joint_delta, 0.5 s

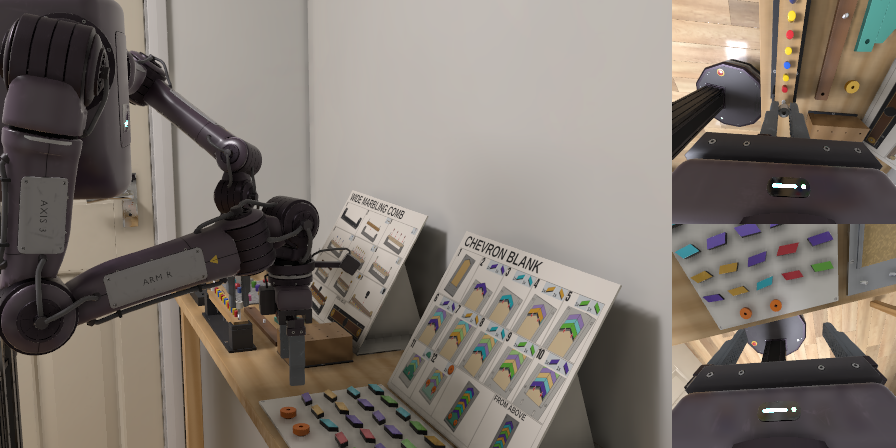R joints -12 1 -19 117 -9 -106 27, 360 -104 124, 0 0 -100, 0 -100 0, 110. L joints 83 83 -120 118 -57 -17 39, 309 361 99, 0 0 -100, 99 16 0, 15. Torso joints 851. Base. Camera 229 -1284 531, 16 97 -17, 99 -17 -1

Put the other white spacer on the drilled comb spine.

L473477490474539495491486 B500500500
